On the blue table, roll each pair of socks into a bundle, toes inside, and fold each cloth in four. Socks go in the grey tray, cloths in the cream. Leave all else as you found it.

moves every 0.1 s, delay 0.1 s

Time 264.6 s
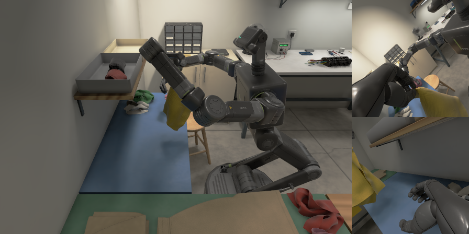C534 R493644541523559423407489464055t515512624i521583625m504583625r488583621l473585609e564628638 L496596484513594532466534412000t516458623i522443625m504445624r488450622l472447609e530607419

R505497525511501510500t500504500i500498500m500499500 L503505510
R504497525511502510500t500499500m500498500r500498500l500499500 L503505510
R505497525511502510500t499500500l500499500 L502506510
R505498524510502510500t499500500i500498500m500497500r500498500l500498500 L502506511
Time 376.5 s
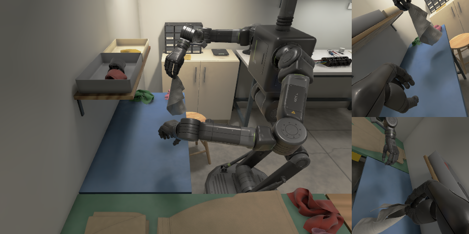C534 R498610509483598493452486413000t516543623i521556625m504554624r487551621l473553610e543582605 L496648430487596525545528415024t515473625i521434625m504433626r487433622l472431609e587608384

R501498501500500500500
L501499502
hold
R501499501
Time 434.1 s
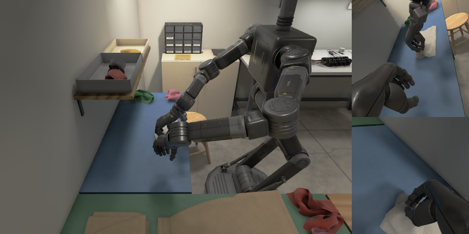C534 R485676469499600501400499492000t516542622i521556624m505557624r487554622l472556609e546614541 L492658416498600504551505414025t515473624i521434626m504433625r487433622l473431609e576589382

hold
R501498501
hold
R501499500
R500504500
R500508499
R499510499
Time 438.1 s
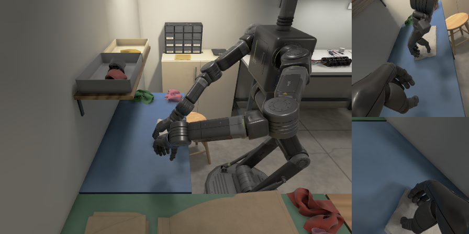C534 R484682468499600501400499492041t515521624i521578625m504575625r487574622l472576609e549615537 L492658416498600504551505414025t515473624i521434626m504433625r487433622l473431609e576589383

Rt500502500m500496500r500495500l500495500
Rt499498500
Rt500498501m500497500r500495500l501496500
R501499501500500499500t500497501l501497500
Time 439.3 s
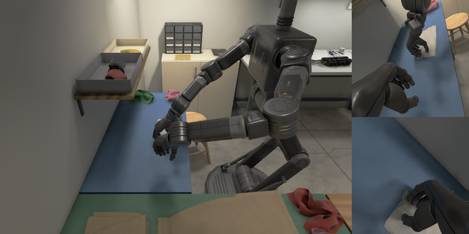C534 R484682468510599501401510492031t515524624i521572625m504569625r487567622l473570610e548612533 L492658416498600504551505414025t515473624i521434626m504433625r487433622l473431609e576589382

R498499501t500504500m500499500r500496500l500496500
R498499501t500509499i500498500m500497500
R498499501500500499500t500503500i500497500m500497500r500498500l500498500
R499499501t500502500i500499500m500499500r500498500l500498500
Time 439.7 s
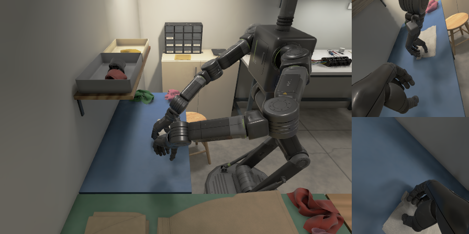C534 R483682468511599501401511492028t515526624i521569625m504570625r487567622l472569610e548610531 L492658416498600504551505414025t515473624i521434626m504433625r487433622l473431609e576589383

R500499501t500506499i500497500m500498500r500498500l500498500
Rt501512497i500495499m500497499r500497500l500497500
R501499502500500504500t501512497i500495499l500497500
R502500502499500508500i500495499m500497499r500497500
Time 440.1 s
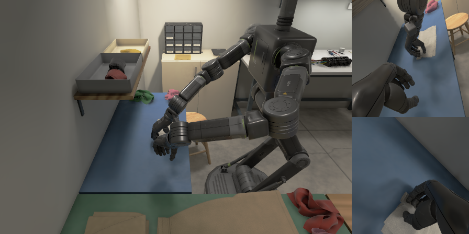C534 R482682468512599501401512492018t515533623i521565624m504567625r487565622l472567610e549609530 L492658416498600504551505414025t515473624i521434626m504433625r487433622l473431609e576589383

R503502502499500509500t500504499m500497500l500498500e497506512
R503501501499500508500t500503499l500498500
R503500500499500505500i500498500m500498500r500498500l500498500
R504500501t500503500i500497500m500498500l500498500
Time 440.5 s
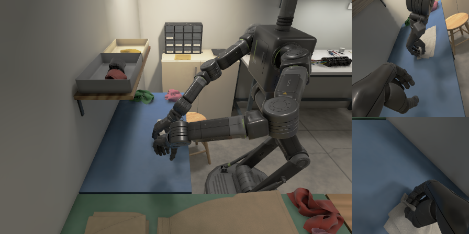C534 R482683468501600501400501492007t516540621i521561624m504564624r487562622l472565610e547612535 L492658417498600504551505414025t515473624i521434626m504433625r487433622l473431609e576589382

R504500501t500503500r500498500
R504500501m500497499l500498500
R504500501t500504499i500496499m500496499r500498500
R504500502t500505499r500498500l500498500
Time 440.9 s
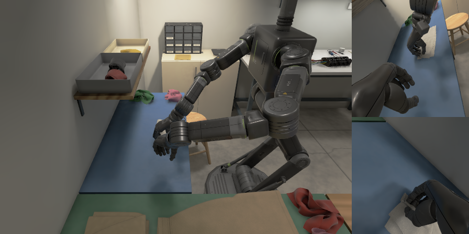C534 R483683468498600500400498492006t516541622i521561624m504563625r487560622l472562610e547613537 L492658416498600504551505414025t515473624i521434626m504433625r487433622l473431609e576589383

R504500502
R504500502i500495499
R504500502t500505498m500496499r500499500l500499500
R504500502
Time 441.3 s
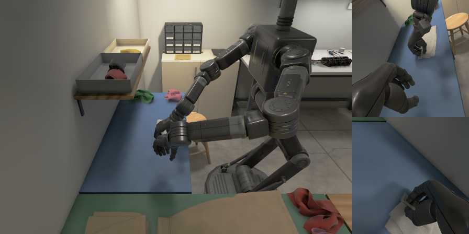C534 R484683468498600500400498492005t516542622i521561624m504563625r487558622l472560610e547613538 L492658416498600504551505414025t515473624i521434626m504433625r487433622l473431609e576589383

Rt500505498r500499500l500499500
Ri499494499m501496499r500499500
Rt500504499l500499500
Rr500499500
Ri500495498m500497499r500499500l500499500
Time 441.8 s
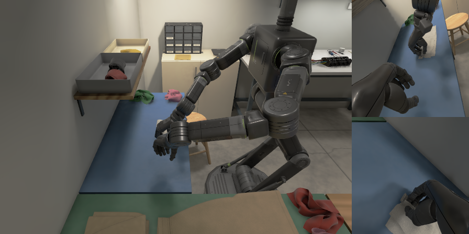C534 R485682468498600500400498492001t516543621i521559625m504560625r487557622l472559610e547613538 L492658416498600504551505414025t515473624i521434626m504433625r487433622l473431609e576589383

Rt500505498i500494498r500498500l501499500
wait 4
R502499501
R502497501
R501496501
R501494501
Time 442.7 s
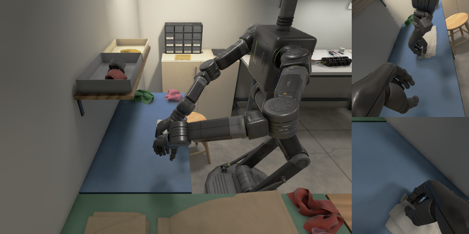C534 R485682468499600500400499492001t516543621i521559625m504559624r487555622l473558610e547613538 L492658416498600504551505414025t515473624i521434626m504433625r487433622l473431609e576589383

R502490502
R502486503
R502484504
R502486504
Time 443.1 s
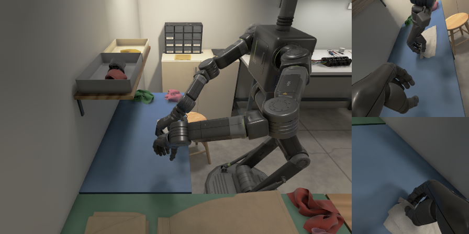C534 R485678469499600500400499492001t516543621i521559625m504559624r487555622l473558610e546612540 L492658416498600504551505414025t515473624i521434626m504433625r487433622l473431609e576589382

R502491502
R502496501
hold
hold
R502486507498500501500
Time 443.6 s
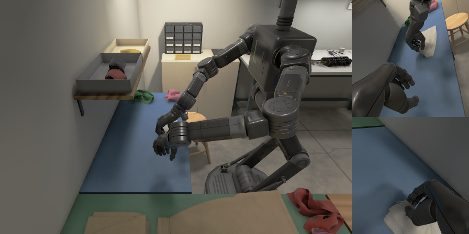C534 R486675469499600500400499492001t516543621i521559625m504559624r487555622l473558610e544611543 L492658416498600504551505414025t515473624i521434626m504433625r487433622l473431609e576589382

R502474514496500501500e489493525
R502468517495500501500e489491530
R503469517496500501500e491491527
R504469516496500501500
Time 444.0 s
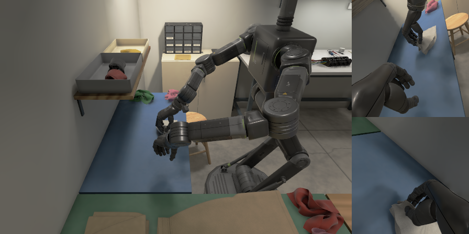C534 R486667473497600495400497492001t516543621i521559625m504559624r487555622l473558610e541609552 L492658416498600504551505414025t515473624i521434626m504433625r487433622l473431609e576589382

R503471514496500500500
R502481509497500500500
hold
hold
